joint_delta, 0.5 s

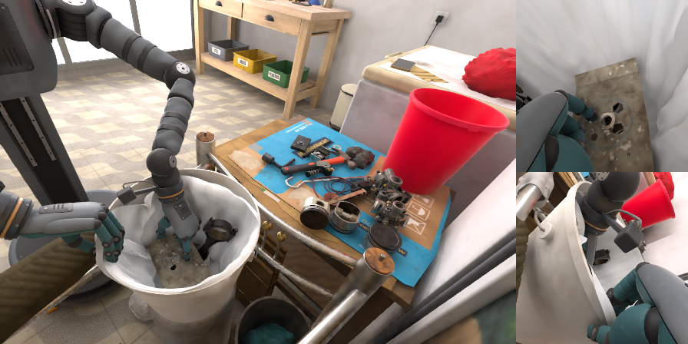R joints 102 24 -137 91 -121 -6 -165, 510 5 656, 38 15 -91, 12 97 21, 0, tips 16 37 125, 22 52 126, 4 50 125, -13 49 122, -28 50 109. L joints 60 38 -91 82 46 -49 78, 496 127 522, -18 -25 -95, -95 -20 23, 46, tips 15 -8 124, 15 -92 126, 7 -45 63, -10 -43 56, -22 -42 51. Torso joints 504. Camera 847 -25 1085, -47 61 -64, 72 68 12

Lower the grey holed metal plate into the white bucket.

R499500500498500498500500t504535483i497478490m501490494r501498499l500500500 L490494500487489511502484t502466494i501532497m500500500r500500500l501501501
